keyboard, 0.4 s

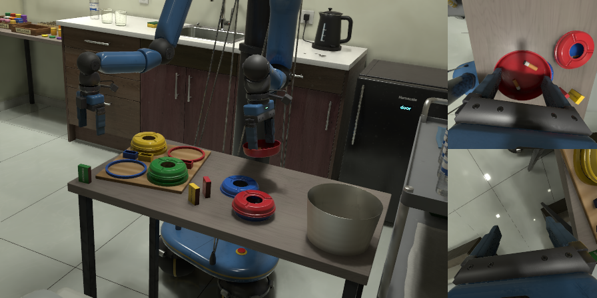R -419 586 1527, 0 100 0, 76 0 -65, 94. L 148 514 1298, 16 98 -12, -60 0 -80, 84. Base. Camera 653, 3 38 92, 100 -7 0

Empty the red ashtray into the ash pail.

L> d59 r30 s71 k5 l7 z7
